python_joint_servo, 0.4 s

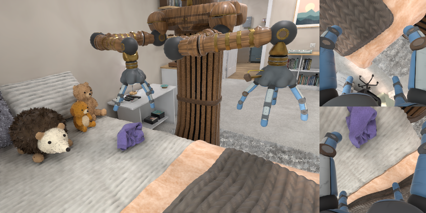R joints 26 92 -93 104 91 -87 -12, 634 -8 278, 0 0 -100, 0 100 0, 195, tips 0 -110 179, 141 0 162, 0 109 179, -141 0 162. L joints -13 86 85 111 -88 -97 -8, 518 594 300, 0 0 -100, 0 -100 0, 195, tips 0 110 179, 110 0 179, 0 -110 179, -110 0 179. Torso joints 368. Base. Camera 1304 660 618, -74 -56 -37, -59 81 -7
right.servo_j([0.460, 1.607, -1.618, 1.815, 1.592, -1.516, -0.216])
right.gripper.move(0.195)
right.move_thumb(0.000, -0.110, 0.179)
right.move_index(0.141, 0.000, 0.162)
right.move_middle(0.000, 0.109, 0.179)
right.move_ring(-0.141, 0.000, 0.162)
left.servo_j([-0.226, 1.494, 1.478, 1.933, -1.529, -1.685, -0.132])
left.gripper.move(0.195)
left.move_thumb(0.000, 0.110, 0.179)
left.move_index(0.110, 0.000, 0.179)
left.move_middle(0.000, -0.110, 0.179)
left.move_ring(-0.110, 0.000, 0.179)
torso.move(0.368)
base.move(0.000, 0.000, 0.000)

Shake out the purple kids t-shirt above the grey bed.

right.servo_j([0.463, 1.605, -1.619, 1.811, 1.590, -1.515, -0.224])
right.gripper.move(0.187)
right.move_thumb(0.000, -0.101, 0.179)
right.move_index(0.146, 0.000, 0.158)
right.move_middle(0.000, 0.101, 0.179)
right.move_ring(-0.146, 0.000, 0.158)
